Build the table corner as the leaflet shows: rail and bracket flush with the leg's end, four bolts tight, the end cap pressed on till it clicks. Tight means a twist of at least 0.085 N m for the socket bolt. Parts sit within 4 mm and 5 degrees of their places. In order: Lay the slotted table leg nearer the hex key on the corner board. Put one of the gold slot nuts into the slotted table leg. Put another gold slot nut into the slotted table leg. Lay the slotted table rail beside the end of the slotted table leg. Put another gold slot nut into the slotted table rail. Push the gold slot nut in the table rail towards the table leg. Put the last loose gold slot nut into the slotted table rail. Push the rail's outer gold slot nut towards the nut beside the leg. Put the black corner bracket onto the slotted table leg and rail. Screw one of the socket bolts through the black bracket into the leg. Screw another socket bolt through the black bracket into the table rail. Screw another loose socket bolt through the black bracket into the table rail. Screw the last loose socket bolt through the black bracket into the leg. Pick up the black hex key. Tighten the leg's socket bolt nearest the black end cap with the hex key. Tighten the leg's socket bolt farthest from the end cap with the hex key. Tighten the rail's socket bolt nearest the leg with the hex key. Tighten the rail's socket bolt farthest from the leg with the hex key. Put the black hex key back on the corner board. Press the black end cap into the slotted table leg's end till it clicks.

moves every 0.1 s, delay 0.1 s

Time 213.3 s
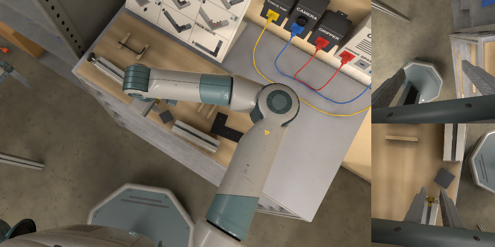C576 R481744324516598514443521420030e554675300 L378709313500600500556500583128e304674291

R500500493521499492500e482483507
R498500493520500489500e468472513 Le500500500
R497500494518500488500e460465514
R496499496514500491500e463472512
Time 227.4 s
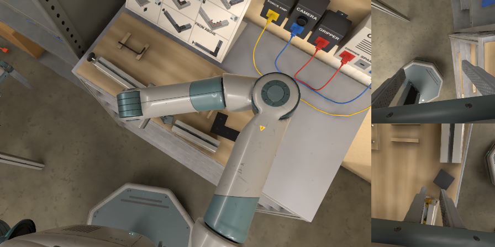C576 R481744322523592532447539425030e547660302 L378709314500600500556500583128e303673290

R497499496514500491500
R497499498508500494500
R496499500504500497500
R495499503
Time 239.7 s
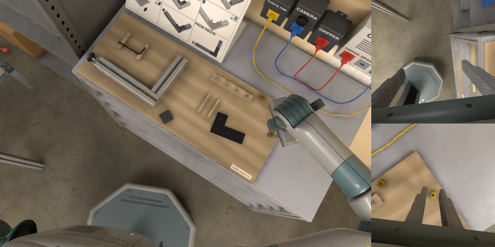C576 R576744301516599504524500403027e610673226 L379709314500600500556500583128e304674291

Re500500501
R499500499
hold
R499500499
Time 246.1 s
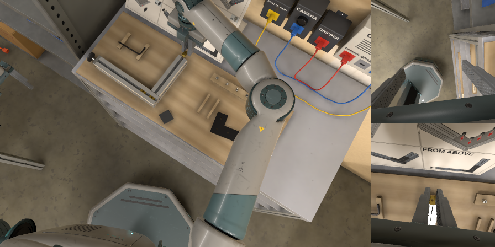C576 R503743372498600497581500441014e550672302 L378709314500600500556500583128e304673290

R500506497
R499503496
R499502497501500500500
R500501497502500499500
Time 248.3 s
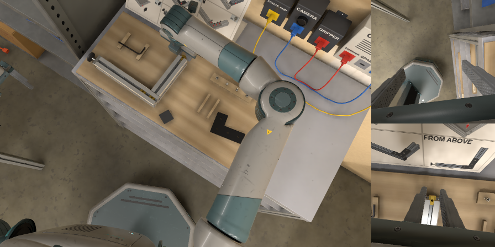C576 R501744370508599515581502441030e556669299 L378709314500600500556500583128e304673290

R505499501500498516500
R506500502501498521500
R507500502502498523500
R507500500505498523500
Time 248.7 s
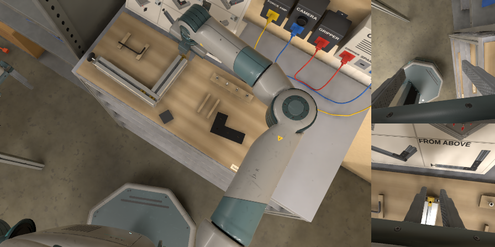C576 R503744371487598515580520443030e565674293 L378709314500600500556500583128e304673290

R507500498509499522500
R506500496512499520500
R506500495512500518500
R504500495510500514500
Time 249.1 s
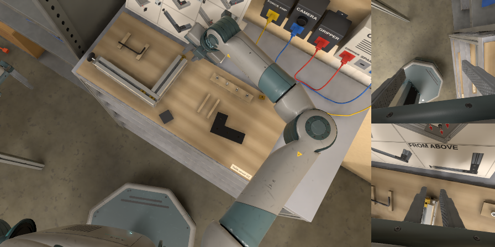C576 R505744370464590526573545448030e579682283 L378709313500600500556500583128e303673290

R501499495506500509500
R497498494503500505500
R495498493
R495499492
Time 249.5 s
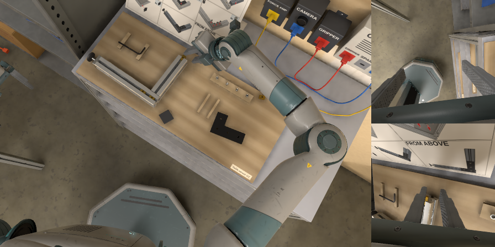C576 R505744369457585531569553451030e583685278 L378709314500600500556500583128e304673290

R495498492
R497499493
hold
hold
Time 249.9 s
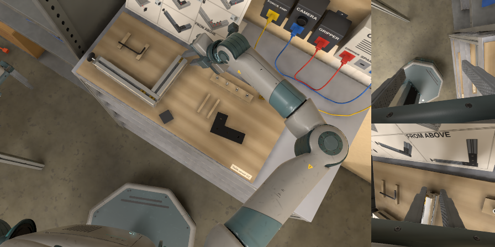C576 R504744367457585531569553451030e584685277 L378709314500600500556500583128e304673290

hold
R500499499
hold
R499499499
hold
R499499499
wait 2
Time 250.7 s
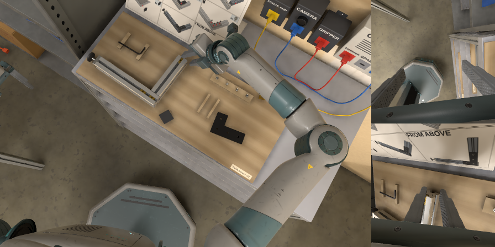C576 R503744366457585531569553450030e584685277 L378709314500600500556500583128e304673290

hold
R496499494
R492499487
R487499480
R484498475
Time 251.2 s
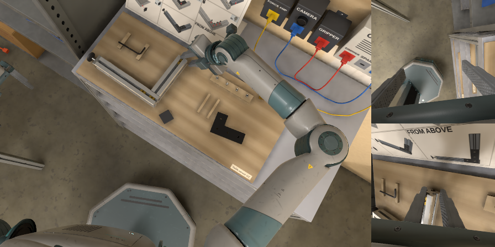C576 R501744364457585531569553451030e584685277 L378709314500600500556500583128e304673290

R482498473
R481499472
R481499472
R481500471
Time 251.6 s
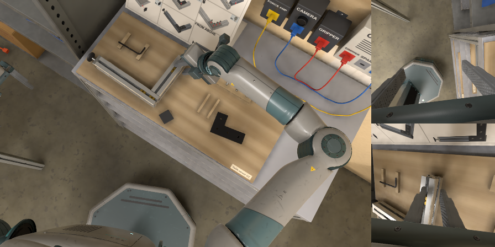C576 R495744356457585531569553451030e586685275 L378709314500600500556500583128e304673290

R481499471e500497500
R482499472
R483499474
R484500476
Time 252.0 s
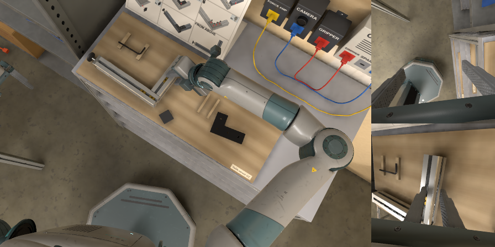C576 R489744346457585531569553451030e586684275 L378709314500600500556500583128e304673290

R488500481
R492500487
hold
hold
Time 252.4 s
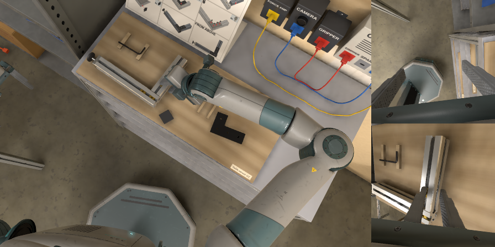C576 R485744341457585531569553451030e586684275 L378709314500600500556500583128e304673290

hold
hold
R500497499
R501495500
R504495505
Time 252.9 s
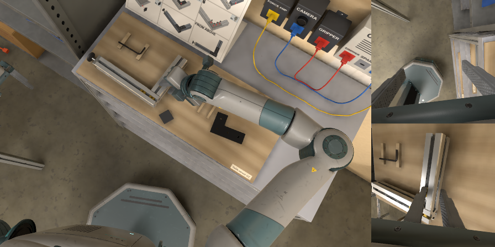C576 R485744340457585531569553450030e586684275 L378709314500600500556500583128e304673290

R507496510
R509498512
R509499511
R506502507
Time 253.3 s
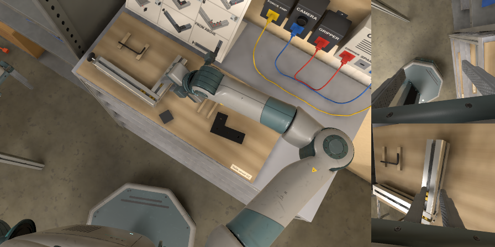C576 R487743344457585531569553451030e586684275 L378709314500600500556500583128e304673290

R503504503
R500504499
R499502496
R497500494
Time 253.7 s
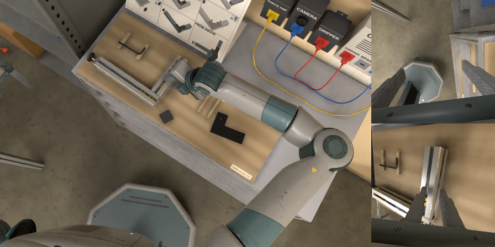C576 R488744345457585531569553450030e586685275 L378709314500600500556500583128e304673290

R496499493
R496499493
R496499493
R496499492
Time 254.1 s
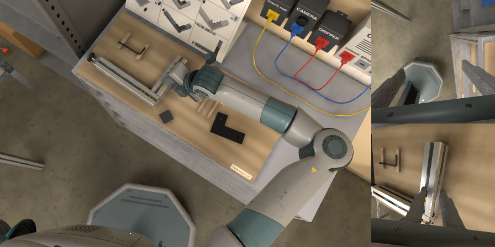C576 R486744343457585531569553450030e586685275 L378709314500600500556500583128e304673290

R495499492
R496499492
R496499494
hold
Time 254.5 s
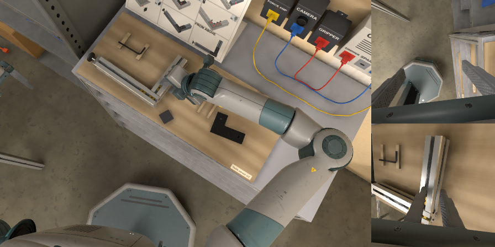C576 R485744341457585531569553450030e586685275 L378709314500600500556500583128e304673290

hold
R500499498
hold
hold
hold
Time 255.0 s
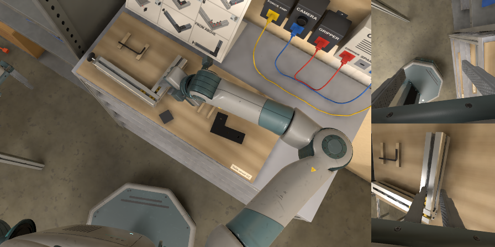C576 R484744340457585531569553451030e586685275 L378709314500600500556500583128e304673290

hold
R501494500
R502489501
R504484501500501499500e499488502
R508483499500503498500e502487499
R522487497499509496500e506484494
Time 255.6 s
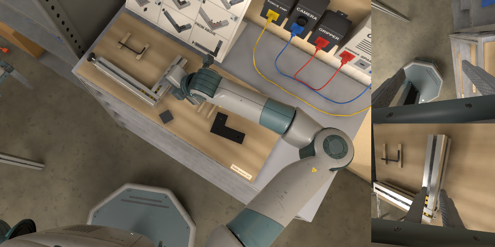C576 R485741341457585531569553450030e586682275 L378709314500600500556500583128e304673290

R538492495497515494500
R557496494495523491500
R569498493493528488500
R577498492491532487500
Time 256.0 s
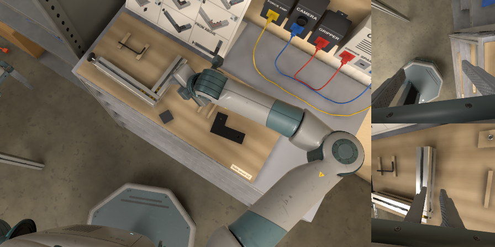C576 R498738339470589535561546436030e591677269 L378709314500600500556500583128e304674291

R581499492490533487497
R582499492489534488500e511484484
R582500492488534489500
R581499492487534490500
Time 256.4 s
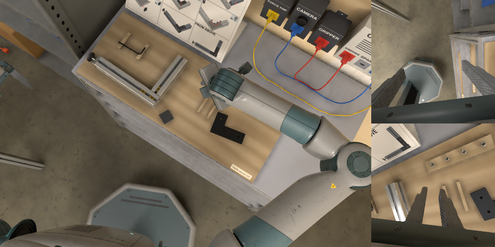C576 R525738337496595530537530412027e595672263 L378709314500600500556500583128e304673291

R581500491486533492500
R581499491485533493500
R578501491485532494500
R567506492487528496500e500499500
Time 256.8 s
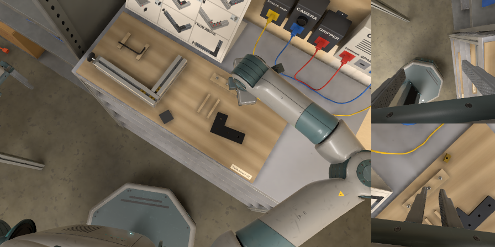C576 R553738334513598512502512401027e598671259 L378709314500600500556500583128e304673290

R553513494490522497500
R534518496493514498500
R519519497496508498500
R507513499
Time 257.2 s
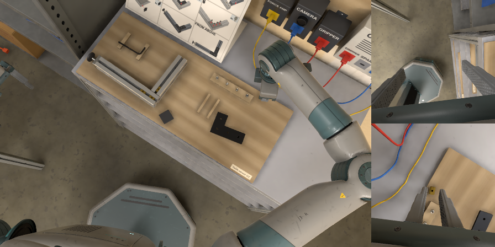C576 R570743332516599496477500403027e598672259 L379709314500600500556500583128e304673290

hold
hold
hold
R500504499
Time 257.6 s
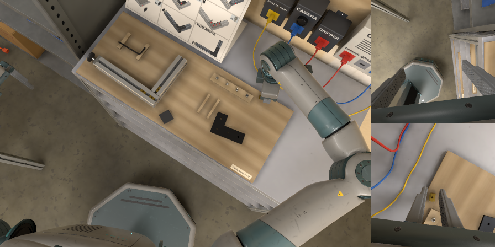C576 R571745332517598495475500403027e598673259 L379709313500600500556500583128e304673290

R500509499
R500514499
R500514499501499500500
hold
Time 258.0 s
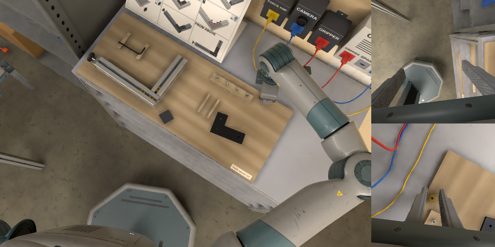C576 R571748332517598495476500403027e598675259 L379709314500600500556500583128e304673290

R500504499
R500500498500500500500
R500500498500500500473
R500499499
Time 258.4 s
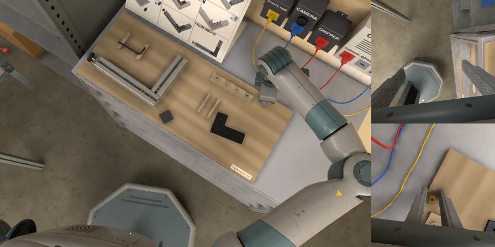C576 R571750332517598496476500403027e598675259 L379709313500600500556500583128e304673290

hold
hold
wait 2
R499493499
R498485500500499501500
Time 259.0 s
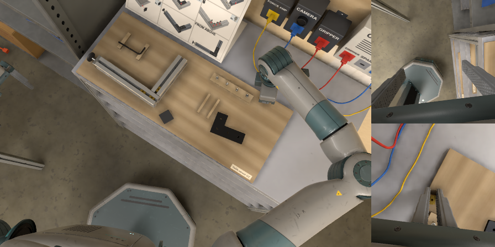C576 R571750332517598496476500403014e598675259 L379709314500600500556500583128e304673290

R491473504500496501500
R481467510500491502500
R464470520500483503500
R451480527500476504500e478490531
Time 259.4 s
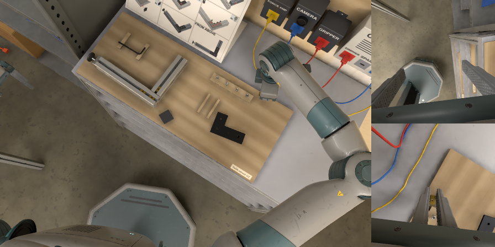C576 R567742334516599497483500402014e596671262 L379709313500600500556500583128e304673290

R441490534500471505500e471494539
R436496536500468506500e467496541
R434498537499467506500e462502544
R433499537499467506500e459502543
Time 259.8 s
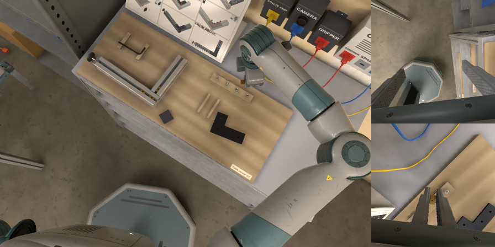C576 R548739346510599501517499401014e586670275 L378709314500600500556500583128e304673291

R433499538499467506500
R433499538499467506500
R433499538498467505500
R435499536498468505500
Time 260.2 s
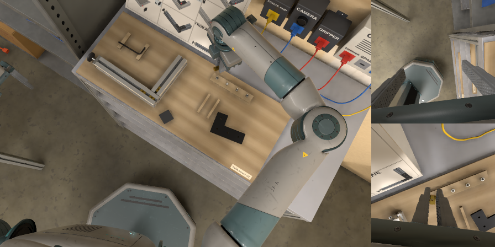C576 R525738360503600501553500415014e569671290 L378709314500600500556500583128e304673291

R442500532498471504500
R453502526498476503500
R469506517499484502500
R483509509500491501500
